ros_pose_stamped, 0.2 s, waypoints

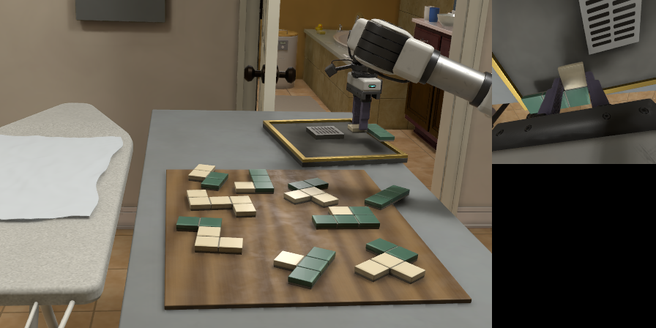R 426 -483 66, 0 1 -100, -4 -100 -1, 38. Base. Camera 1121 1035 495, -24 -92 -32, -97 24 4
pose: {position: {x: 0.4257, y: -0.4827, z: 0.0658}, orientation: {x: -1.000, y: 0.018, z: 0.002, w: 0.003}}
gripper: {position: 0.0375}
base: {forward: 0.0000, left: 0.0000, turn_left: 0.000}

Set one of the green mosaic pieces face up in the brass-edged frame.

pose: {position: {x: 0.4205, y: -0.4896, z: 0.0614}, orientation: {x: -1.000, y: 0.001, z: 0.002, w: 0.003}}
gripper: {position: 0.0252}
base: {forward: -0.0005, left: -0.0002, turn_left: 0.000}
